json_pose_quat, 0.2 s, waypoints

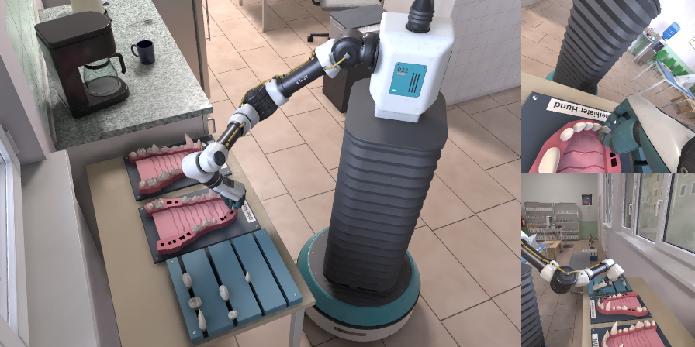R 322 -472 22, 1 -1 -100, -26 97 -1, 1, tips 16 34 124, 16 57 125, 7 44 66, -10 42 59, -21 41 53. Base. Camera 1284 -139 1145, -70 -18 -69, -24 97 0
{"arm": {"position": [0.322, -0.472, 0.022], "rotation": [0.003, -0.130, 0.992, -0.005], "gripper": 0.001, "thumb": [0.016, 0.034, 0.124], "index": [0.016, 0.057, 0.125], "middle": [0.007, 0.044, 0.066], "ring": [-0.010, 0.042, 0.059], "little": [-0.021, 0.041, 0.053]}, "base": [0.000, 0.000, 0.000]}

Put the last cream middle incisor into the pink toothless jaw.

{"arm": {"position": [0.322, -0.471, 0.023], "rotation": [0.003, -0.129, 0.992, -0.005], "gripper": 0.003, "thumb": [0.016, 0.032, 0.124], "index": [0.016, 0.059, 0.125], "middle": [0.006, 0.044, 0.066]}}
